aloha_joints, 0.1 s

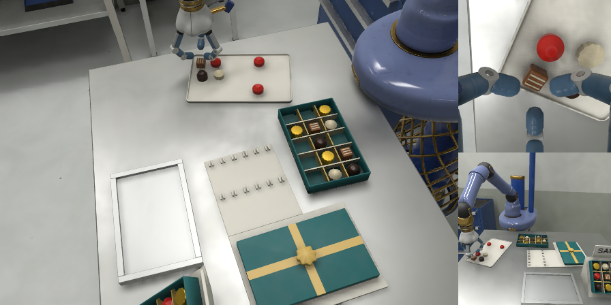R joints 21 48 20 82 -18 54 -74, 601 -81 941, 0 0 -100, 22 98 0, 31, tips 0 -24 133, 21 12 132, -20 12 132. Torso joints 595. Camera 581 743 1657, -2 -58 -82, -99 12 -6
[0.365, 0.834, 0.342, 1.423, -0.314, 0.937, -1.290, 0.22, 0.000, -0.024, 0.133, 0.021, 0.012, 0.132, -0.020, 0.012, 0.132, 0.595]

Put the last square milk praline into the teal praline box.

[0.359, 0.860, 0.336, 1.430, -0.324, 0.907, -1.289, 0.22, 0.000, -0.023, 0.132, 0.021, 0.012, 0.132, -0.020, 0.012, 0.132, 0.595]
